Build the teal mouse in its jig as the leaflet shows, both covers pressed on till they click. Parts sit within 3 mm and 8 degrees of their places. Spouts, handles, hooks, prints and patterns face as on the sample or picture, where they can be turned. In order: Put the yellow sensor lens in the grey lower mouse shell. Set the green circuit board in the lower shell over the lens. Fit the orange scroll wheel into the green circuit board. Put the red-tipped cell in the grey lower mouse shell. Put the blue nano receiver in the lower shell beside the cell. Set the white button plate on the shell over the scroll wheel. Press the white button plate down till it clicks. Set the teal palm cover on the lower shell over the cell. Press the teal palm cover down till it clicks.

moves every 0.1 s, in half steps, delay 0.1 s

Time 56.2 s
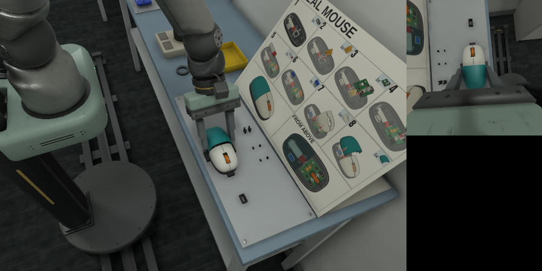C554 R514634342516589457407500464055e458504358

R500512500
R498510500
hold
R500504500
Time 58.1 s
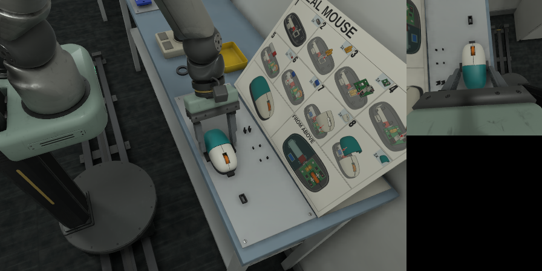C554 R514635342517589457407500464066e459505358

R500482500
R500468500
R498464502
R497478507
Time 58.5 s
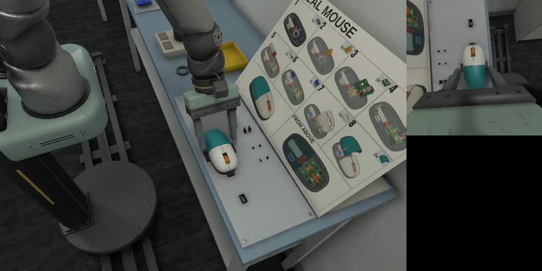C554 R514630342517589457407500464066e454502360

R497492507500500500460
R499498506500500500460
R499502504500500500468
R500508502
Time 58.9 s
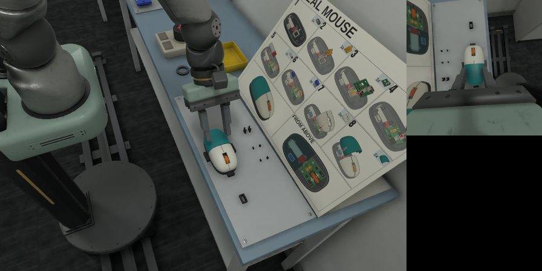C554 R513628344517589457407500464026e453501361

R500512500
R500516500
R500520500
R500524500
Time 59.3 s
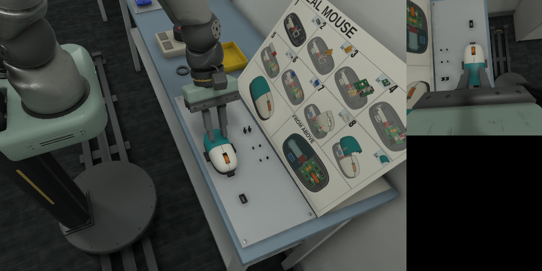C554 R513629344517588457407501464021e454502360

R500526500
hold
R500526500502500502500
hold
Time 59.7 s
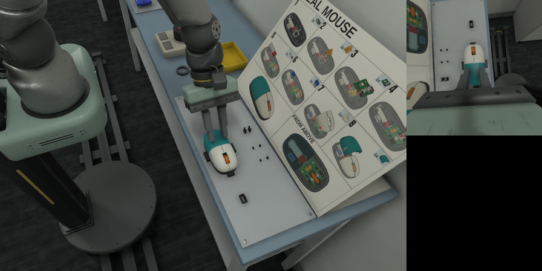C554 R513629344517588456407500464022e455502361

hold
R498514500
R498500500
R498472502
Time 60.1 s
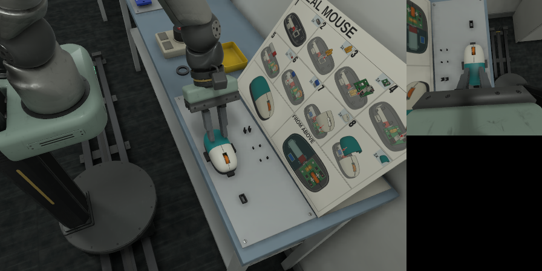C554 R513629344517588456407500464020e454502361

R497438507502500500534
R493418517
R489416530500500500540
R486424537500500502540
